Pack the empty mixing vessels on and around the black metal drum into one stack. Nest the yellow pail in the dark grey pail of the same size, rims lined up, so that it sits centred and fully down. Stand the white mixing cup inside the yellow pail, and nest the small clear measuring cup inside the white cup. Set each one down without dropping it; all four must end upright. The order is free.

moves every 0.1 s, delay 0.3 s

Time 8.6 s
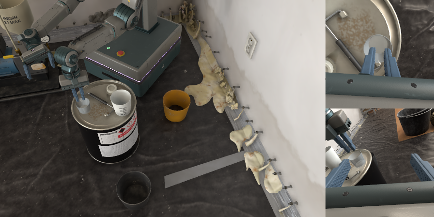C553 R366724473540517410411529466110e388697600 L414734443506598483405500468015e461686527

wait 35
L502508501
L503515502
L503523502
L502524502500500500503
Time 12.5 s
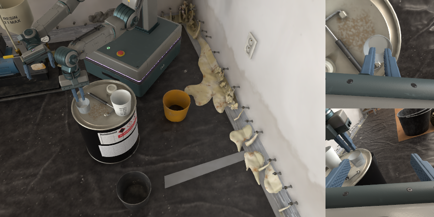C553 R366724474540518410411529466110e388697600 L414735443506598483405500468015e461686526

L501522501
L501517501
L500510500
L500505500
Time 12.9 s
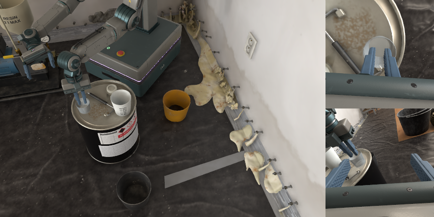C553 R366724473540518410411529466110e388697600 L414742443506598484405500468015e462687527

hold
hold
hold
hold
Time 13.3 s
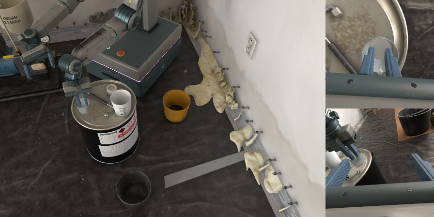C553 R366724473540518410411529466110e388697600 L414745443506598483405500468018e462687527

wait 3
L500500501500500500514
hold
hold
L500501500
L500500500
L500494500
L501486500
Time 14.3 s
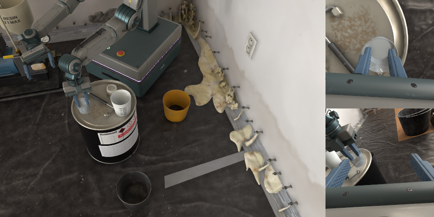C553 R366724474540518410411529466110e388697600 L414745443506598484405500468030e462687527

L500473500
L501462500
L503451500
L509445500
L522449500
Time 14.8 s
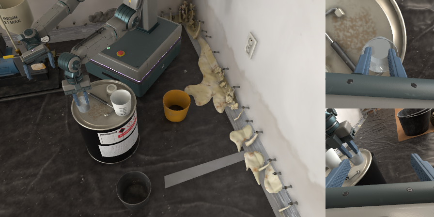C553 R366724473540518410411529466110e388697600 L415741443506598484405500468030e462687527

L536457500
L550473500
L558485499
L562495500
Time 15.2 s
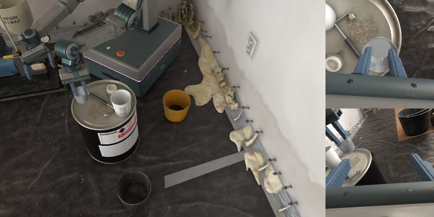C553 R366724474540517410411529466110e388697600 L419721443506598483405500468030e464687527

L562499499
L558500500
L552501500500501500500
L541501500
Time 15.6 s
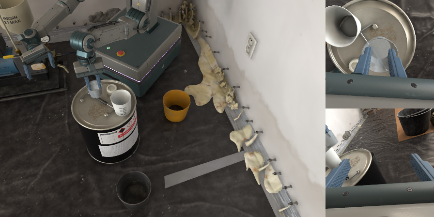C553 R366724473540517410411529466110e388697600 L435716443506598483405500468030e476691526

L531501499
L518500500
L509500500
hold
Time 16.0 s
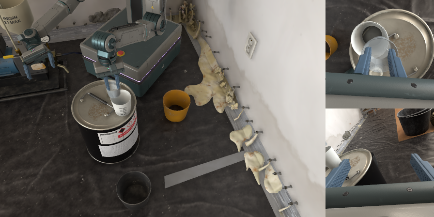C553 R366724474540518410411529466110e388697600 L454716444505598483405500469030e495693525

hold
hold
hold
L500508500
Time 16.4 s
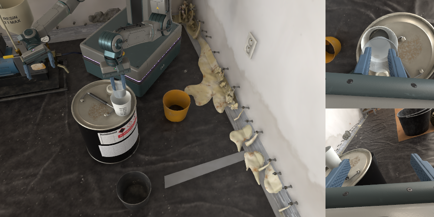C553 R366724473540518410411529466110e388697600 L458716443506598483405500469030e500693525

L500517500
R500501500 L500528501
L500535501
L499540500
L499542500
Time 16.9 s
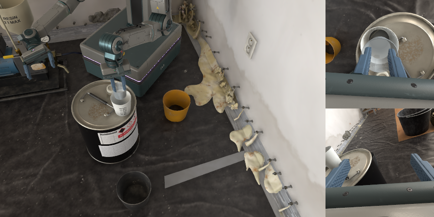C553 R366724473540518410411529466110e388697600 L458719443506598483405500469030e500693525

L499539501
L500534501
L500527501
L500521500
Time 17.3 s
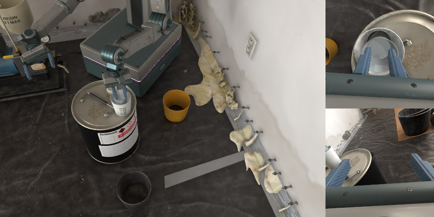C553 R366724473540518410411529466110e388697599 L458732443506598484405500469030e500695528

L500517500
L500514500
hold
hold
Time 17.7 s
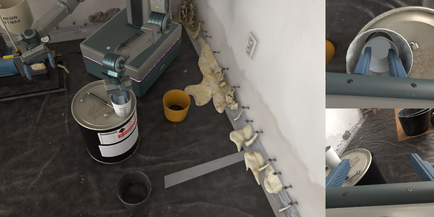C553 R366724473540518410411529466110e388697599 L458742443506598484405500469030e499695530

hold
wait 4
L500502500500500500490
L500502501500500500490
L500502501500500500490
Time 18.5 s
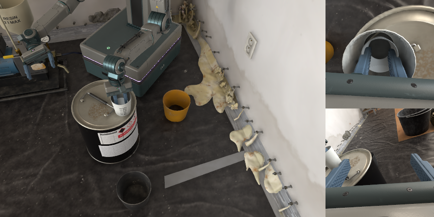C553 R366724473540517410411529466110e388697599 L458744443506598483405501469030e499695531

hold
L501502500500500501490
hold
L501499500
L500495501498500499500
L500490501495500498500
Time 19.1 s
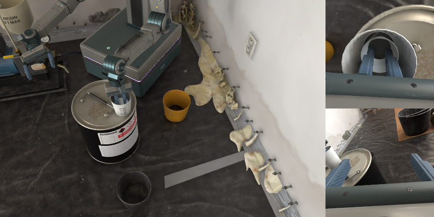C553 R366724473540518410411529466110e388697599 L458745443506598484405500469020e499695531

L500484500490500497500
L501481500487500496500
L501480499486500496500
L501482499486500496503
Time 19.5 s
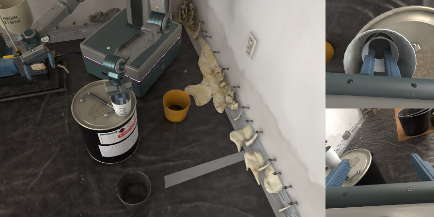C553 R366724473540518410411529466110e388697599 L458743443506598482405500469016e499696532

L501486498489500496500
L501490499492499497523
L501494499
hold
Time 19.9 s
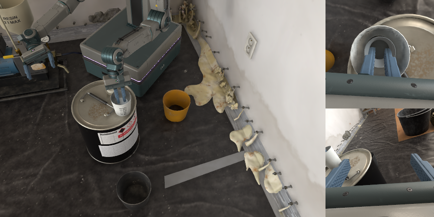C553 R366724473540518410411529466110e388697599 L458736443511594467405500469016e498697538

L500499500499500500500
hold
hold
hold
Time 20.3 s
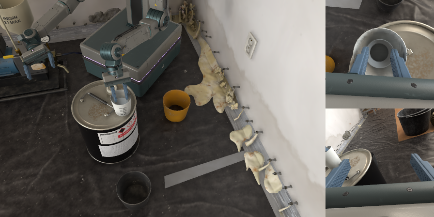C553 R366724473540518410411529466110e388697599 L459734443514591461405500468039e497698541

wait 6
L500501501500500500520
hold
hold
L500500500
hold
hold
hold
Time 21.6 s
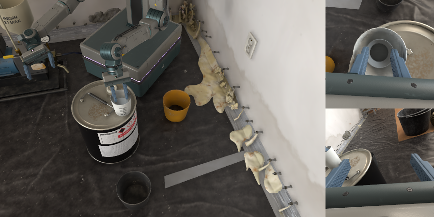C553 R366724473540518410411529466110e388697599 L458734443514591460405500468039e497698541

L500495500
L500487501
L505477505500499500500
L513469511500498500500
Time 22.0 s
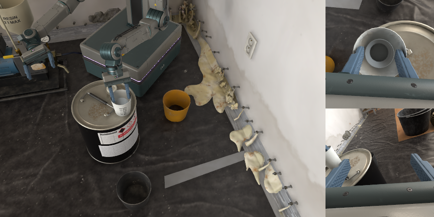C553 R366724473540518410411529466110e388697599 L458733443514591460405500468056e497698541

L527472521500495500500
L539483530500493500500
L547498538500491500500
L551507540500490500500
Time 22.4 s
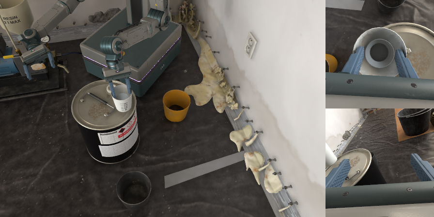C553 R366724473540517410411529466110e388697599 L462724446514591460406500466056e500698542

L550515541500490500500
L550519540500490500500
L548525539500491500500
L546530537500491499500
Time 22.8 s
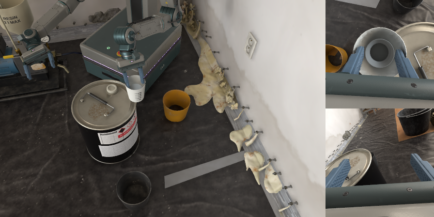C553 R366724473540517410411529466110e388697599 L478725459519591462410500456056e518698552

L544535535500491499500
L541540534500492500500
L539543532500492500500
L537546531500493500500
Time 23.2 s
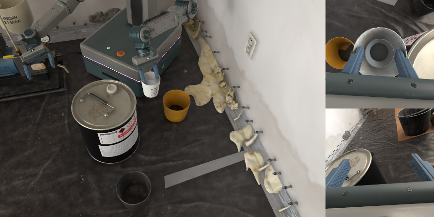C553 R366724473540518410411529466110e388697599 L492733471522591464415500447056e532694561

L536547529500493500500
L535548529500493500500
L535549529500493500500
L535549529500493500500
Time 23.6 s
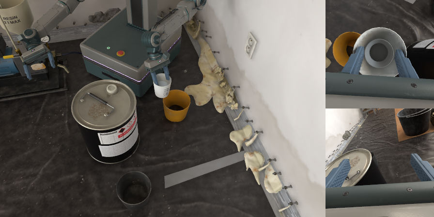C553 R366724473540518410411529466110e388697599 L505747482526591466420500440056e544689572

L534546528500494500500
L531542525500494500500
L525535521500495500500
L519527516500496500500
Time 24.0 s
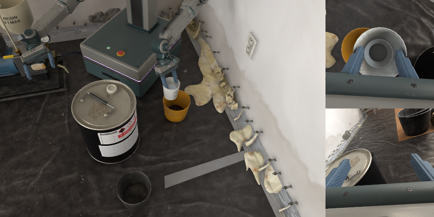C553 R366724473540518410411529466110e388697599 L517764492528591468426500433056e549685579

L512517510
hold
hold
hold
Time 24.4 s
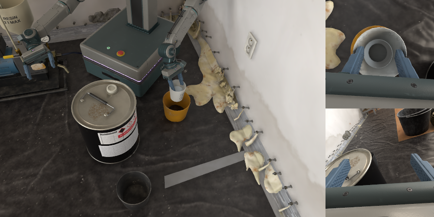C553 R366724473540518410411529466110e388697599 L526775499530591470429500429056e551683582

hold
hold
hold
L499500500
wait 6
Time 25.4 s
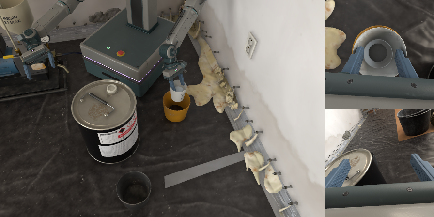C553 R366724473540518410411529466110e388697599 L526776499530591470430500429056e551683583

L500510500
L500521500
L500536500
L500546501
L500554501
L499556501
L499554500
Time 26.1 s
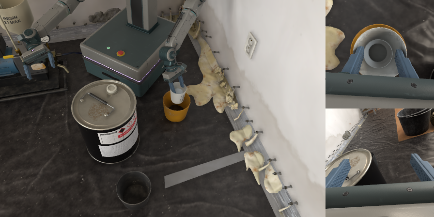C553 R366724473540518410411529466110e388697599 L526782499530591470430500429056e548685582

L499548501
L500538501
L500529501
L500521500
